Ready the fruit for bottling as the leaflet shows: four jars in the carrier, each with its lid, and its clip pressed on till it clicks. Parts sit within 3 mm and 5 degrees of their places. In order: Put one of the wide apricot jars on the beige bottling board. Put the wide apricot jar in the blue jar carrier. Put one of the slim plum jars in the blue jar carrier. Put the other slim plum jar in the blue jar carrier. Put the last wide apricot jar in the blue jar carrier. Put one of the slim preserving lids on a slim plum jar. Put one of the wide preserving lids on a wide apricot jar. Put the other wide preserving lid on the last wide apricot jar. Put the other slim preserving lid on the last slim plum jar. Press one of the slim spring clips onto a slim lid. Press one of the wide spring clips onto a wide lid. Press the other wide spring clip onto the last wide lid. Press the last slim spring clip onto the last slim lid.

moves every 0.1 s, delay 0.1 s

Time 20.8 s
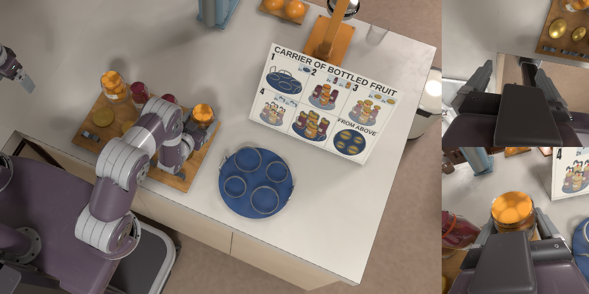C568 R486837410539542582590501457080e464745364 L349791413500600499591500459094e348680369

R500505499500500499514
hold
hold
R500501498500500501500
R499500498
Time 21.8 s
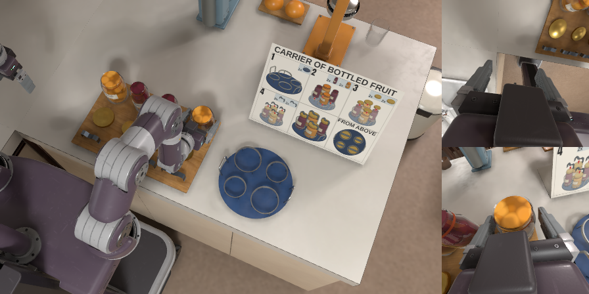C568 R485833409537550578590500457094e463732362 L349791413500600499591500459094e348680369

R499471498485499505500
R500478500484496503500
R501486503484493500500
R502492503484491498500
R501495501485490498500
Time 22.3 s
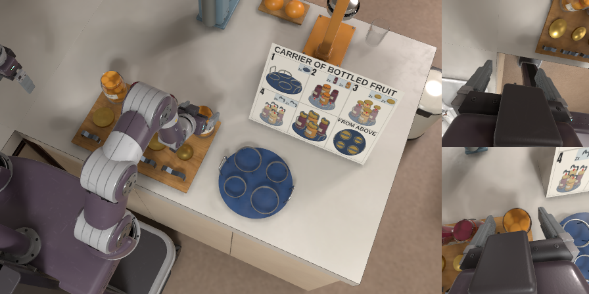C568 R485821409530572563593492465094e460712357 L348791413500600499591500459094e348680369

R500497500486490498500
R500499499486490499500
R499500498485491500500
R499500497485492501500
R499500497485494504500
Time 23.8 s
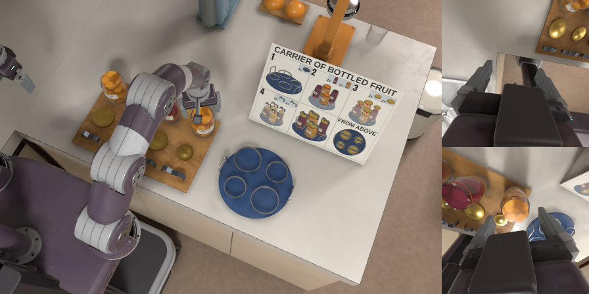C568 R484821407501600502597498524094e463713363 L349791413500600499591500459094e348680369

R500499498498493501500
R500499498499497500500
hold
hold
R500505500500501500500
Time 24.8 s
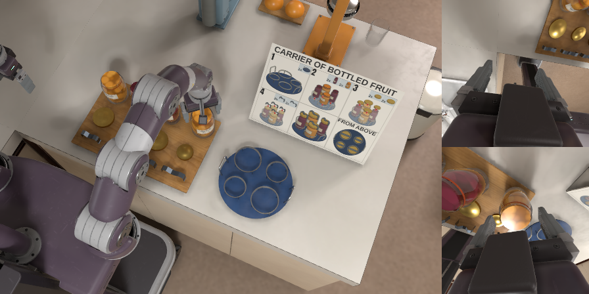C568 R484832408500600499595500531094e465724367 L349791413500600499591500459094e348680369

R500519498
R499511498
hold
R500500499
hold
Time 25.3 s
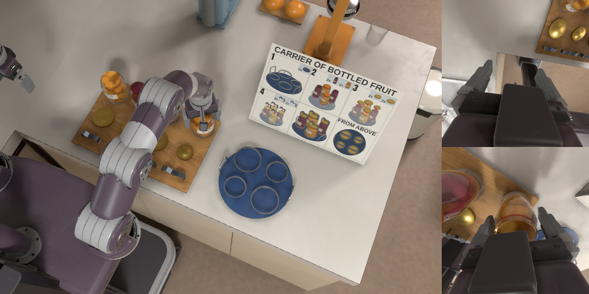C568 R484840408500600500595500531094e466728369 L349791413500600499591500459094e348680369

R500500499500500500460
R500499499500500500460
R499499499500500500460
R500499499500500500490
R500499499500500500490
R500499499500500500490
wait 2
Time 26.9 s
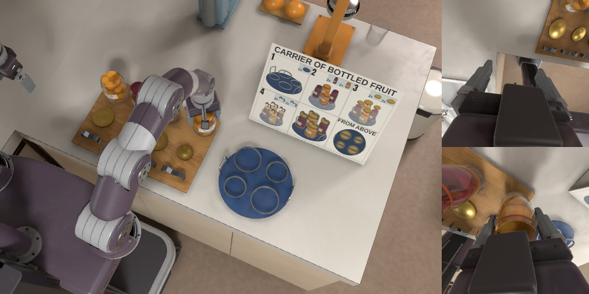C568 R487829404500600501596500530080e467717362 L349791413500600499591500459094e348680369

R526482466499509500500
R528486465499511500500e518485482 Le500500501
R528488464500513500500
R528489463500515499500
R527491463499516499500
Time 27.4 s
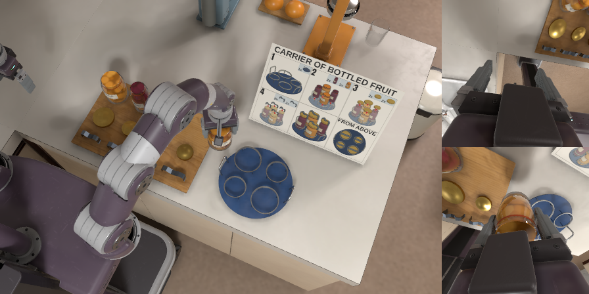C568 R502822386500600501600500510080e476709351 L349791413500600499591500459094e348680369

R527493463499517500500
R528497463500517500500
R528500463500517500500
R527503463499516500500
R527505463499514499500
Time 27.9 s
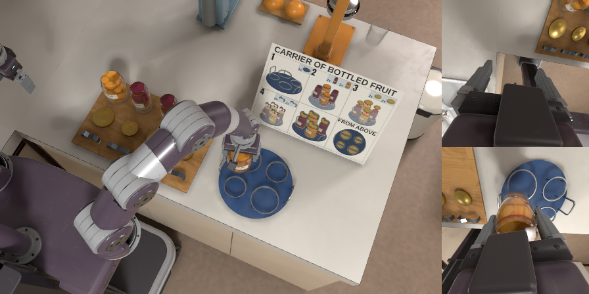C568 R518821366499600500598501478080e486708340 L349791413500600499591500459094e348680369

R527507464500512499500
R526509464500510499500
R525510466500507499500
R522508470500504500500
R516505479
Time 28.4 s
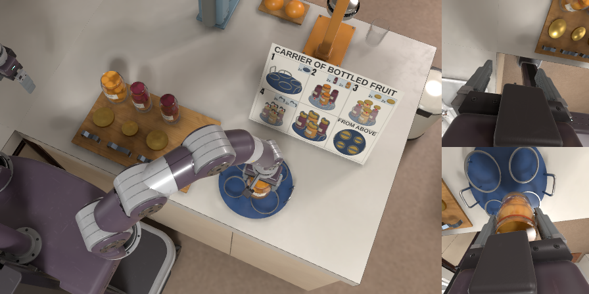C568 R533827347500600500592501461080e496714329 L349791413500600499591500459094e348680369

R509502487
R503499493
hold
hold
hold
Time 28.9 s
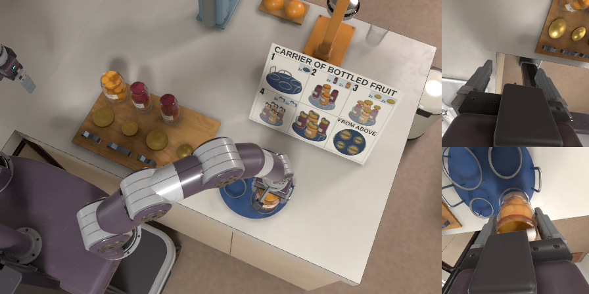C568 R537829342500600500592500460080e498716327 L349791413499600499591500459094e348680369

hold
hold
R498496500
hold
R498496500
hold
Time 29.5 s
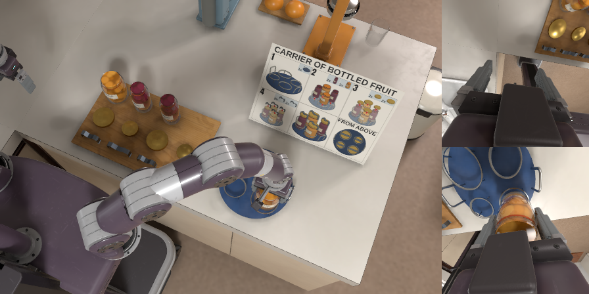C568 R537829343500600500592500460080e498716327 L349791413499600499591500459094e348680369

hold
R497500500500501500500
R496505500
R496512499500501499500
R497517499500501499500
R497517500
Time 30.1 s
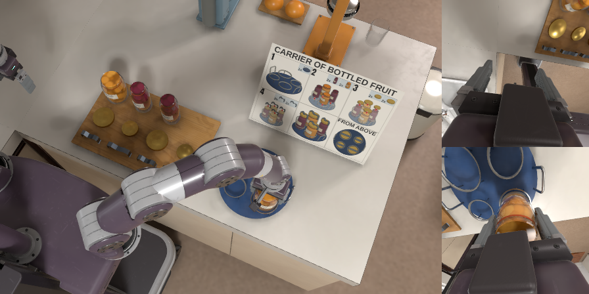C568 R536835343500600500591500459080e500720328 L349791413499600499591500459094e348680369

R498514500
R498509499
R498506499500500500514
R498502499
hold
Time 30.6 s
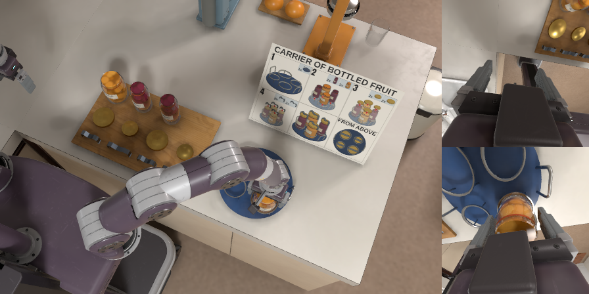C568 R536841343500600500591500459094e501725329 L349791413499600499591500459094e348680369

hold
hold
hold
R499494500
R499485499
R499472499
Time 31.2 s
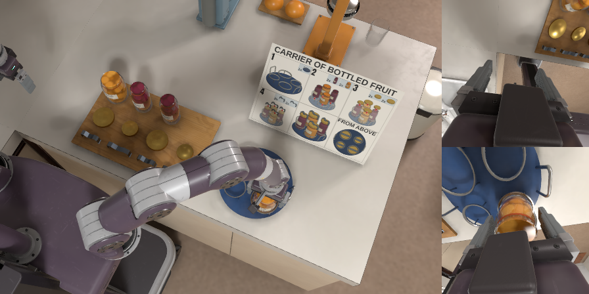C568 R536839343500600500591500459094e501723329 L349791413499600499591500459094e348680369

R497463500
R494459504
R490460509
R479472519
R469485529500500500483
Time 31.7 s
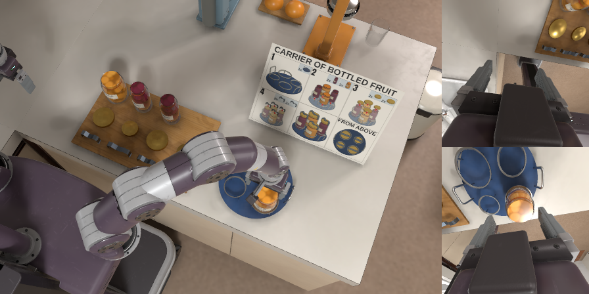C568 R531820347500600500591500459094e492708329 L349791413499600499591500459094e348680369

R464492535
R461495537
R460496537500500501500
R460496537
R460496537
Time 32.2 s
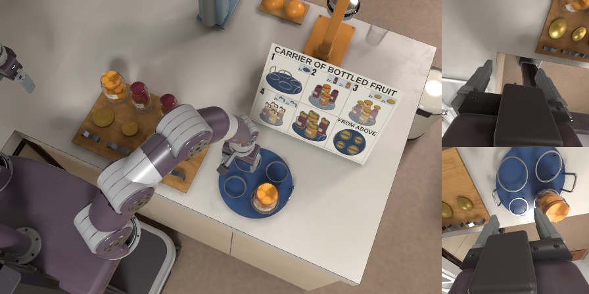C568 R510817367501600500591499458077e479703341 L349791413499600499591500459094e348680369

R460497537
R460498537
R460498538500499500500
R461498538
R461498538
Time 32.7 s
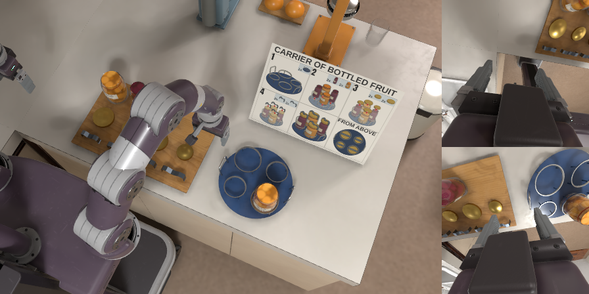C568 R489816388501600499591498459077e466703353 L349791413499600499591500459094e348680369

R460499537
R460499537
R461500537
R462500537
R464500534
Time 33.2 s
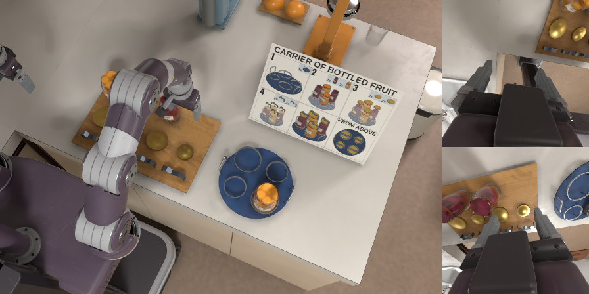C568 R467816408501600499591499459077e453708363 L348791413499600499591500459094e348680369

R469500530
R478500521
R486500512
R493499505
hold
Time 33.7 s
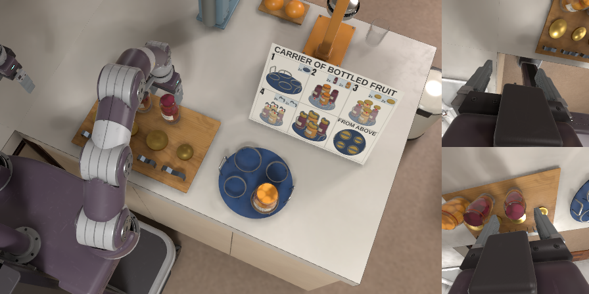C568 R456816418501600499591499459077e446712368 L348791413500600499591500459094e348680369

hold
hold
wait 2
R502500498
hold
hold
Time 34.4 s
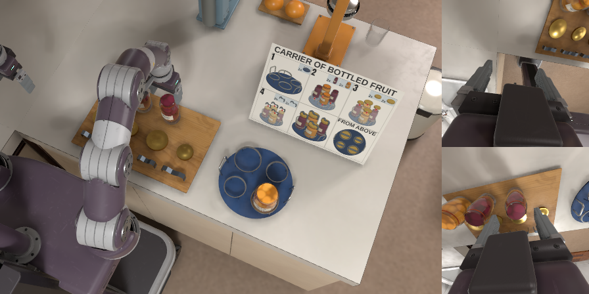C568 R457816418500600500591499459077e447712368 L348791413500600499591500459094e348680369

hold
R500504499
R500512499
R500522498
R500530498
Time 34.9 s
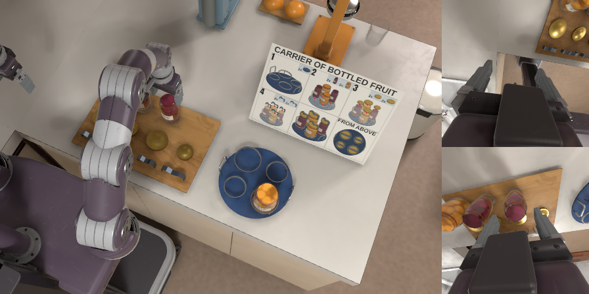C568 R457820418500600499591499459077e447716370 L348791413500600499591500459094e348680369

R501530499
R501527499
R500519498
R500511498
R500504499501500500500
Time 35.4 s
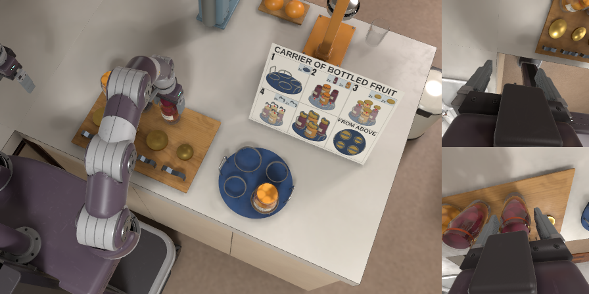C568 R457834418500600499591499459077e448725373 L349791413500600499591500459094e348680369

hold
R500499499
R500499499500500500460
R500499499500500500460
R500499499500500500460
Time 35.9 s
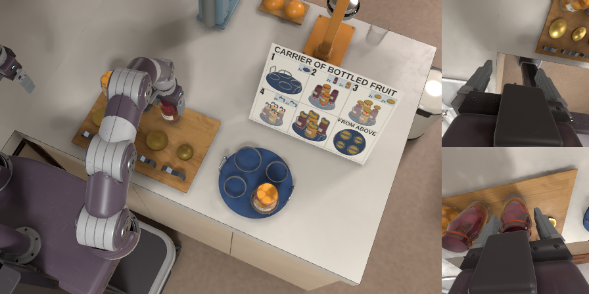C568 R457835418500600500591500459061e448725373 L348791413500600499591500459094e348680369

R500499498500500500490
R500499498501500501490
R500499498500500501490
R500499499500500500500
hold
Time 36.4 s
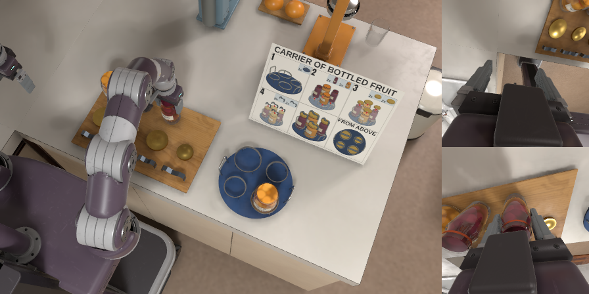C568 R457835418500600500591500459062e448725373 L349791413500600499591500459094e348680369

hold
hold
hold
R501493498
R503486497
R511477493
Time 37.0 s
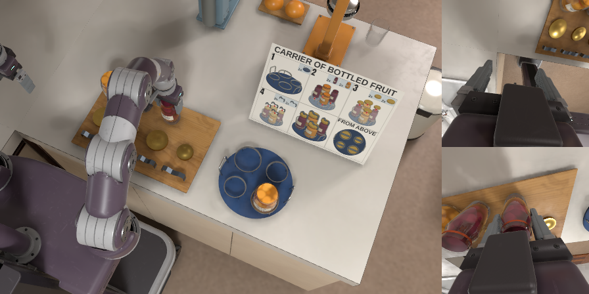C568 R457833418500600500591500459062e448723372 L349791413500600499591500459094e348680369

R522472486
R534475478
R543480473
R546483471
R547484472
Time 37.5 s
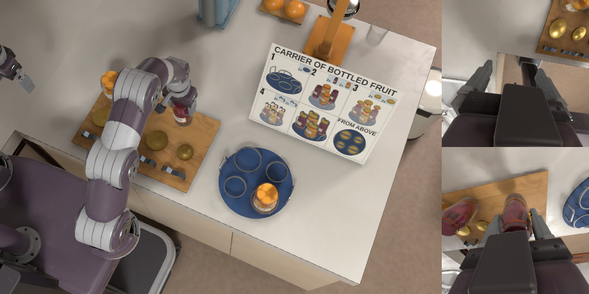C568 R474822408500600501591500459062e459712363 L348791413500600499591500459094e348680369

R546485472
R546485472
R546487471
R547490470
R548495470
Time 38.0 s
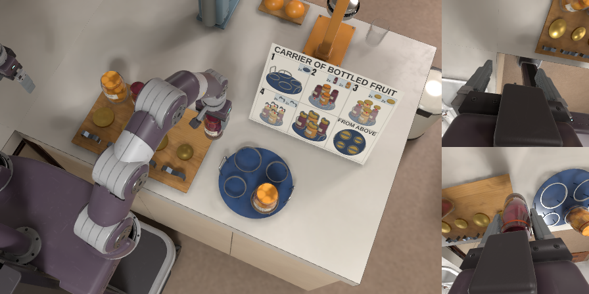C568 R500816394500600500591500459062e473708353 L349791413500600499591500459094e348680369

R548499471500499500500
R548503471
R547507471
R546510472
R545511472
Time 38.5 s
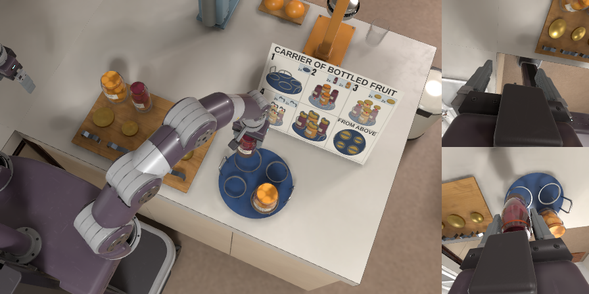C568 R526818378499600500592501460062e488715344 L349791413500600499591500459094e348680369

R542510474
R537508477
R526505483
R516501489
R507499495
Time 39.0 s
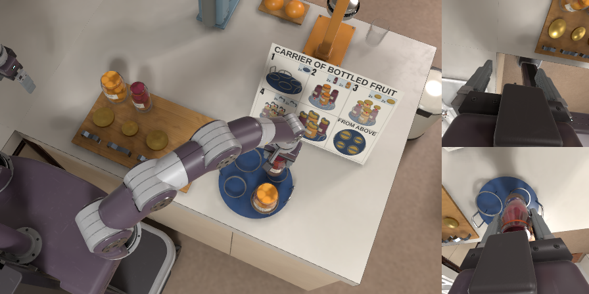C568 R546824367499600500592501460062e498725339 L349791413499600499591500459094e348680369

hold
hold
R498497499
hold
R499498499
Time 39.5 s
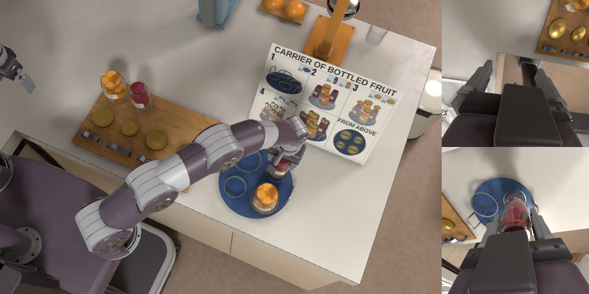C568 R547824366500600500592500460062e498725338 L349791413499600499591500459094e348680369

R498501500
R498505500
R498512500
R498517500
R497518499
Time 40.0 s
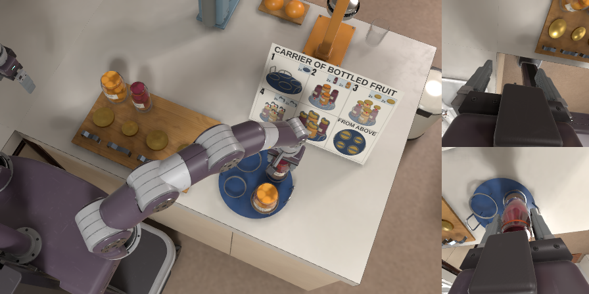C568 R547829366500600500592500460062e499730339 L349791413499600499591500459094e348680369

R498514499
R498510499
R499506499500500500515
R498502499
R498500499
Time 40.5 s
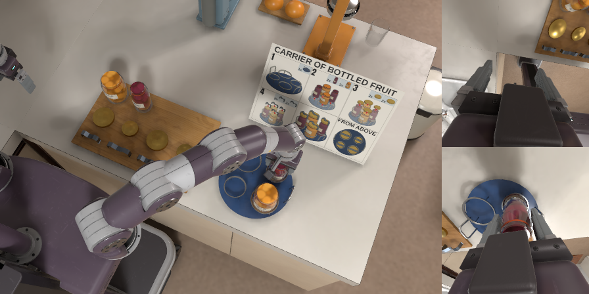C568 R547836366500600500592500460077e500734340 L349791413499600499591500459094e348680369

hold
R499499500
hold
hold
hold
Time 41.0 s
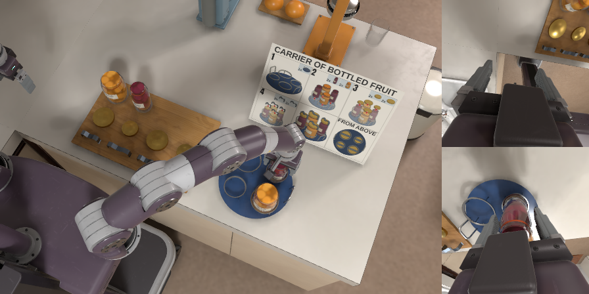C568 R547836366500600500592500460077e500734340 L349791413500600499591500459094e348680369

hold
hold
R498498499
R497498500
R498499500
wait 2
R499492499
